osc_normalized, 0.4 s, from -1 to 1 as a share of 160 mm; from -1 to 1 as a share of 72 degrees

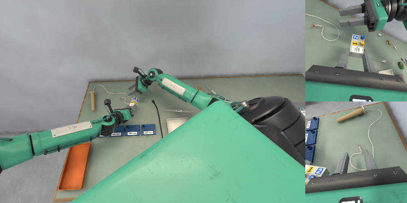R 662 -250 98, 42 65 -64, 84 -54 0, 38. L 539 -195 112, 41 -79 -46, -67 -60 44, 34. Base. Head -35 54. Camera 116 -44 766, 48 -34 -81, -57 -82 0

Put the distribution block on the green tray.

[-0.009, -0.009, 0.013, -0.001, 0.000, -0.002, 0.30, -0.031, -0.012, 0.007, 0.003, -0.002, -0.005, 0.56, 0.000, 0.000, 0.000, 0.000, 0.000]
